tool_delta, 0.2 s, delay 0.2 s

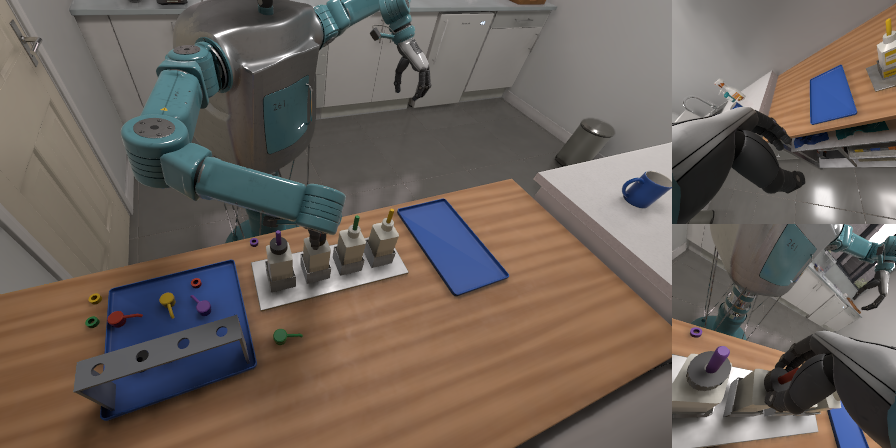R 13 556 454, 0 100 0, 17 0 99, 32, tips 15 22 125, 24 70 126, 7 69 126. L 258 432 933, 0 100 0, -82 0 58, 46, tips 15 -16 124, 23 -77 125, 6 -77 126. Base. Camera 710, 7 75 66, 100 -10 0

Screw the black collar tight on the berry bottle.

R500500501500500520483t502524493i498489497m499489496 L500500500500500500499t500500500i500500500m500500500 B500500500
